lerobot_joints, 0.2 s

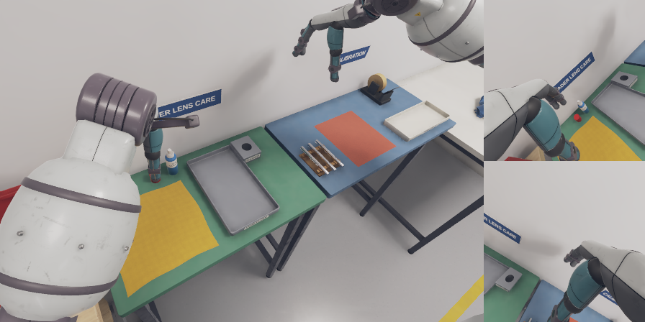R joints 74 56 -53 119 -125 88 -128, 650 -241 1204, 0 0 -100, 100 0 0, 119, tips 21 -14 152, 34 130 154, 9 130 155. L joints 44 49 -27 121 49 -86 27, 627 249 1110, 1 1 -100, -96 27 -1, 97, tips 22 1 153, 34 -117 155, 9 -117 154. Torso joints 563. Base. Camera 190 332 1586, 51 -40 -76, -53 -84 8
{"right_j1.pos": 74.1, "right_j2.pos": 56.2, "right_j3.pos": -53.4, "right_j4.pos": 118.8, "right_j5.pos": -124.7, "right_j6.pos": 88.4, "right_j7.pos": -127.6, "right_grip.pos": 100, "right_thumb_x.pos": 21.3, "right_thumb_y.pos": -13.7, "right_thumb_z.pos": 151.9, "right_index_x.pos": 33.9, "right_index_y.pos": 130.2, "right_index_z.pos": 153.5, "right_middle_x.pos": 8.8, "right_middle_y.pos": 130.2, "right_middle_z.pos": 154.5, "left_j1.pos": 44.1, "left_j2.pos": 49.1, "left_j3.pos": -26.8, "left_j4.pos": 120.6, "left_j5.pos": 49.0, "left_j6.pos": -86.1, "left_j7.pos": 26.7, "left_grip.pos": 82, "left_thumb_x.pos": 21.7, "left_thumb_y.pos": 0.9, "left_thumb_z.pos": 153.2, "left_index_x.pos": 33.7, "left_index_y.pos": -116.7, "left_index_z.pos": 154.8, "left_middle_x.pos": 8.8, "left_middle_y.pos": -117.0, "left_middle_z.pos": 154.4, "t1.pos": 562.6, "forward.pos": 0.0, "left.pos": 0.0, "turn_left.pos": 0.0}

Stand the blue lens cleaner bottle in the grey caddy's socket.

{"right_j1.pos": 74.0, "right_j2.pos": 56.3, "right_j3.pos": -53.4, "right_j4.pos": 118.8, "right_j5.pos": -124.7, "right_j6.pos": 88.4, "right_j7.pos": -127.6, "right_grip.pos": 100, "right_thumb_x.pos": 21.2, "right_thumb_y.pos": -13.5, "right_thumb_z.pos": 151.9, "right_index_x.pos": 34.0, "right_index_y.pos": 130.3, "right_index_z.pos": 153.7, "right_middle_x.pos": 8.3, "right_middle_y.pos": 130.2, "right_middle_z.pos": 154.5, "left_j1.pos": 45.2, "left_j2.pos": 47.4, "left_j3.pos": -29.0, "left_j4.pos": 115.0, "left_j5.pos": 53.4, "left_j6.pos": -79.8, "left_j7.pos": 13.6, "left_grip.pos": 66, "left_thumb_x.pos": 21.7, "left_thumb_y.pos": -10.1, "left_thumb_z.pos": 153.2, "left_index_x.pos": 33.7, "left_index_y.pos": -105.7, "left_index_z.pos": 154.8, "left_middle_x.pos": 8.8, "left_middle_y.pos": -106.0, "left_middle_z.pos": 154.4, "t1.pos": 562.6, "forward.pos": 0.0, "left.pos": 0.0, "turn_left.pos": 0.0}
